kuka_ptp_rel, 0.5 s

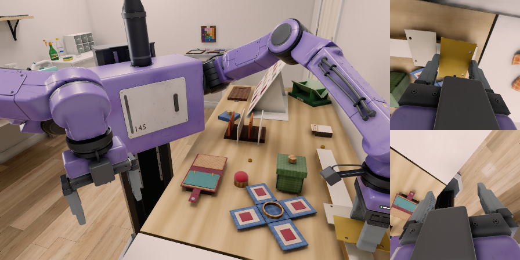R joints 152 58 47 130 -29 -99 88, 368 -210 978, 0 0 -100, 0 -100 0, 94. L joints 122 15 27 66 -13 -76 78, 626 221 874, 0 0 -100, 61 -79 0, 65. Torso joints 658. Base. Camera 747 -232 1303, -77 44 -47, 52 85 -5

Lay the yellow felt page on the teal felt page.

R: PTP_REL {A1 0.06, A2 0.10, A3 -0.02, A4 0.08, A5 -0.01, A6 -0.04, A7 0.03}
L: PTP_REL {A1 0.51, A2 -0.04, A3 -0.07, A4 0.13, A5 0.34, A6 -0.39, A7 0.12}
L: GRIP(61.4)
